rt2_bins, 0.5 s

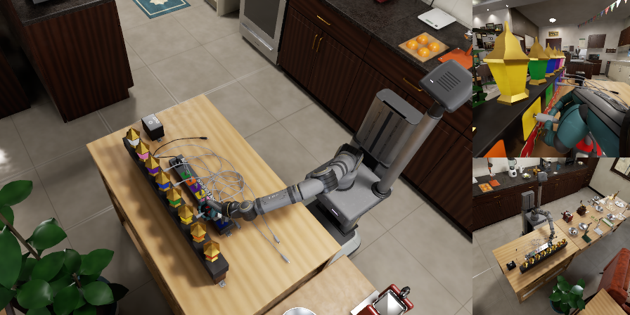R 717 -162 94, 72 -15 -68, -6 -99 15, 2, tips 14 29 90, 15 49 92, 5 38 53. Base. Camera 1067 463 1444, -38 -46 -80, -82 58 5

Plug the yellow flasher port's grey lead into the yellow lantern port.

0 134 128 128 127 127 115 255 128 129 128 128 127 127 128 128 127 128 128 128
